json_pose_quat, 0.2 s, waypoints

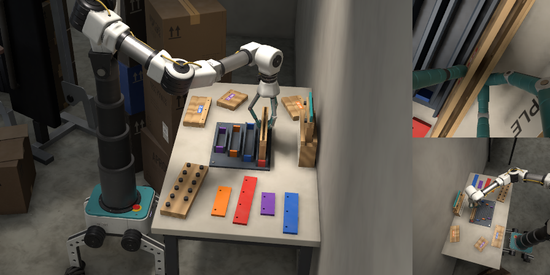R 660 -132 103, 3 -1 -100, 100 0 3, 15, tips 0 -26 198, 5 6 196, -4 6 197. Base. Camera 669 -2068 1381, -10 82 -57, 99 13 0
{"arm": {"position": [0.660, -0.132, 0.103], "rotation": [0.011, 0.709, 0.705, 0.007], "gripper": 0.015, "thumb": [0.000, -0.026, 0.198], "index": [0.005, 0.006, 0.196], "middle": [-0.004, 0.006, 0.197]}, "base": [0.000, 0.000, 0.000]}

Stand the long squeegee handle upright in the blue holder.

{"arm": {"position": [0.660, -0.133, 0.087], "rotation": [0.004, 0.709, 0.705, 0.016], "gripper": 0.001, "thumb": [0.000, -0.007, 0.193], "index": [-0.004, -0.004, 0.192], "middle": [0.005, -0.007, 0.191]}, "base": [-0.001, 0.000, 0.000]}
